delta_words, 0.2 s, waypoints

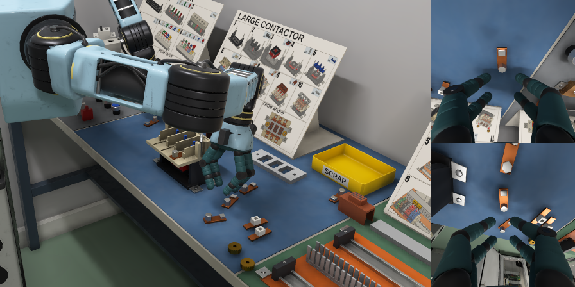R 32 619 990, -17 95 -27, 85 1 -52, 22, tips 18 -19 131, 19 19 131, -19 19 131, -19 -19 131. L -145 632 1425, 19 95 25, -79 0 62, 38, tips 19 27 131, 19 -27 131, -19 -27 131, -19 27 131. Base. Camera 681, 1 47 88, 100 -3 0

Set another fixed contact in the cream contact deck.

R right 3 down 13 near 3 ccw 1 open 1i500500500m500500500r500500500 L right 0 close 1i500500500m500500500r500499499 B501500500
